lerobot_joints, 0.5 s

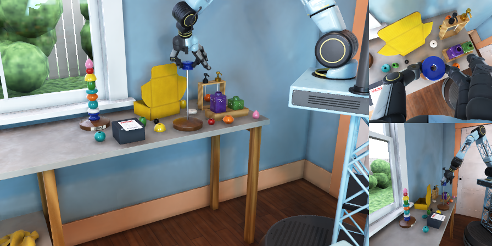R joints 6 28 24 113 121 -53 27, 704 5 311, 24 -49 -84, -86 -50 5, 38, tips 0 -26 176, 30 95 176, 0 36 179, -30 102 174. Torso joints 566. Camera -100 1554 666, 44 -83 -35, -89 -46 -1
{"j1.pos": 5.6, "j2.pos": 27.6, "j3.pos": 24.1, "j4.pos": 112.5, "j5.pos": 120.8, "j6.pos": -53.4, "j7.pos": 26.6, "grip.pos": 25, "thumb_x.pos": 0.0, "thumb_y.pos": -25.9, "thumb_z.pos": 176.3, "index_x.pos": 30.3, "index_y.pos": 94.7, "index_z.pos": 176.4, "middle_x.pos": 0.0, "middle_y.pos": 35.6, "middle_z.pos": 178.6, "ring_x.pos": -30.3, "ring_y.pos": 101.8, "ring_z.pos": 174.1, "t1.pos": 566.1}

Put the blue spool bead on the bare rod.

{"j1.pos": -3.1, "j2.pos": 35.4, "j3.pos": 17.4, "j4.pos": 115.9, "j5.pos": 104.7, "j6.pos": -54.2, "j7.pos": 46.5, "grip.pos": 15, "thumb_x.pos": 0.0, "thumb_y.pos": -16.7, "thumb_z.pos": 173.4, "index_x.pos": 30.3, "index_y.pos": 94.3, "index_z.pos": 176.6, "middle_x.pos": 0.0, "middle_y.pos": 18.7, "middle_z.pos": 174.0, "ring_x.pos": -30.3, "ring_y.pos": 107.8, "ring_z.pos": 169.9, "t1.pos": 566.1}
